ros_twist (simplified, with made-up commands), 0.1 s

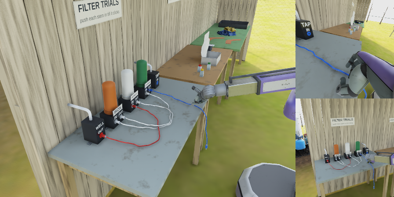R 675 297 47, 49 10 -86, 19 -98 0, 16, tips 17 23 104, 17 72 105, 7 36 87, -9 31 78, -18 32 70. Base. Camera 99 1565 837, 54 -69 -48, -79 -61 -1

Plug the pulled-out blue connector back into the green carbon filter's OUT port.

twist: {linear: {x: 0.018, y: -0.038, z: -0.013}, angular: {x: -0.08, y: 0.34, z: 0.00}}
gripper: {position: 0.016}
thumb: {thumb_x: 0.000, thumb_y: 0.000, thumb_z: 0.000}
index: {index_x: 0.000, index_y: 0.000, index_z: 0.000}
middle: {middle_x: 0.000, middle_y: 0.000, middle_z: 0.000}
ring: {ring_x: 0.000, ring_y: 0.000, ring_z: 0.000}
little: {little_x: 0.000, little_y: 0.000, little_z: 0.000}
cmd_vel: {linear: {x: 0.000, y: 0.000}, angular: {z: 0.00}}
